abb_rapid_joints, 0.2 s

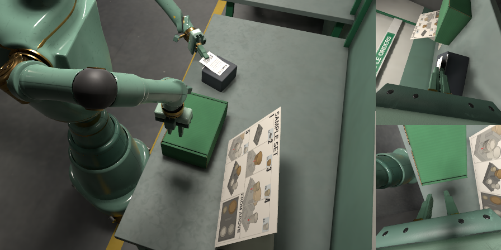R joints 124 21 -144 108 -83 52 149, 437 -163 204, 1 0 -100, 99 -14 1, 28. L joints 42 60 -86 71 10 58 -69, 477 314 93, 61 -78 -16, -15 8 -99, 0. Torso joints 403. Base. Camera 599 -761 1155, -11 55 -83, 99 17 -2
T_ROB_R: MoveAbsJ [124.1,21.2,-144.2,107.7,-82.9,51.8,148.5], vmax, fine, tool0;
T_ROB_R: g_MoveTo 27.8;
T_ROB_L: MoveAbsJ [42.2,60.3,-86.2,70.8,10.2,57.6,-69.4], vmax, fine, tool0;
T_ROB_L: g_MoveTo 0.3;
Set_torso [402.6];
Set_base [0.0,0.0,0.0];

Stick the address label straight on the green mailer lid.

T_ROB_R: MoveAbsJ [119.2,19.6,-138.1,102.3,-85.6,57.4,147.9], vmax, fine, tool0;
T_ROB_R: g_MoveTo 42.1;
T_ROB_L: MoveAbsJ [45.4,66.4,-86.1,80.9,11.8,51.4,-65.8], vmax, fine, tool0;
T_ROB_L: g_MoveTo 0.0;
Set_torso [403.5];
Set_base [-0.2,-0.2,0.0];
